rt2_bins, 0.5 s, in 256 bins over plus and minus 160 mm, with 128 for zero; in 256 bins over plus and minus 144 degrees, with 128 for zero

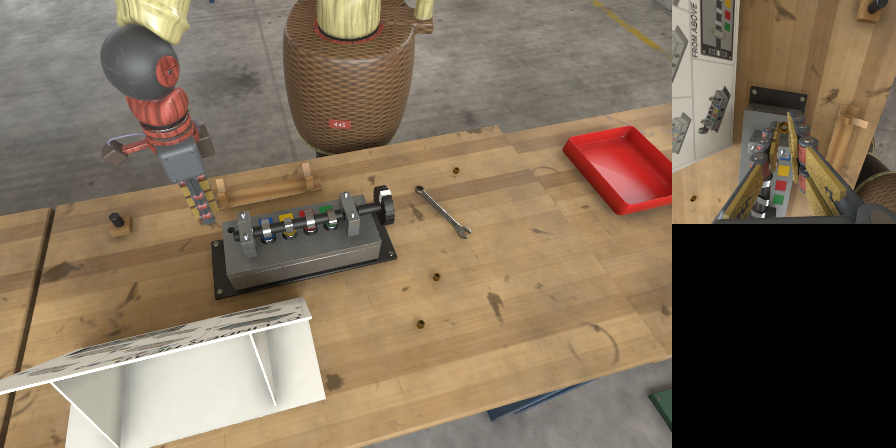R 653 -179 172, 2 -1 -100, -84 -55 -1, 11. Base. Camera 1027 107 705, -57 -8 -82, -14 99 -1

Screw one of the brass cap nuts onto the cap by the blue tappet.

0 110 163 121 128 128 135 255 128 128 128
